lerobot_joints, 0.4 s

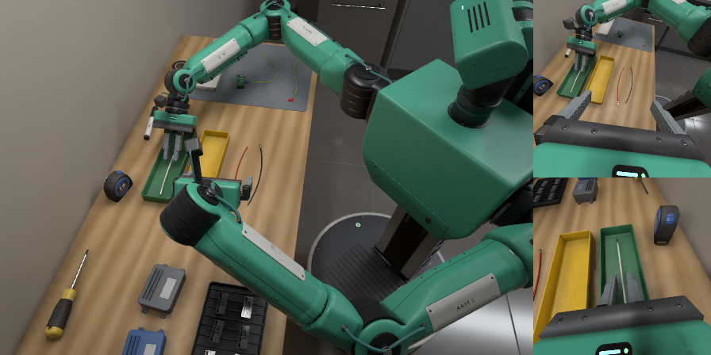R joints 89 96 -95 107 -59 47 -51, 529 -500 33, 54 50 -68, 71 -70 5, 18. L joints 81 -9 -48 66 -73 97 -52, 521 -215 227, -51 -58 -63, -75 67 0, 110. Torso joints 504. Camera 704 202 830, -35 -49 -80, -81 58 0
{"right_j1.pos": 89.0, "right_j2.pos": 96.0, "right_j3.pos": -94.8, "right_j4.pos": 106.5, "right_j5.pos": -58.8, "right_j6.pos": 46.6, "right_j7.pos": -51.1, "right_grip.pos": 16, "left_j1.pos": 80.5, "left_j2.pos": -8.6, "left_j3.pos": -47.6, "left_j4.pos": 66.2, "left_j5.pos": -73.5, "left_j6.pos": 97.5, "left_j7.pos": -52.3, "left_grip.pos": 100, "t1.pos": 504.0}

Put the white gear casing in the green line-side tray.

{"right_j1.pos": 89.6, "right_j2.pos": 96.3, "right_j3.pos": -93.1, "right_j4.pos": 106.8, "right_j5.pos": -59.3, "right_j6.pos": 48.4, "right_j7.pos": -49.5, "right_grip.pos": 16, "left_j1.pos": 80.5, "left_j2.pos": -8.6, "left_j3.pos": -47.6, "left_j4.pos": 66.3, "left_j5.pos": -73.5, "left_j6.pos": 97.5, "left_j7.pos": -52.2, "left_grip.pos": 100, "t1.pos": 504.0}
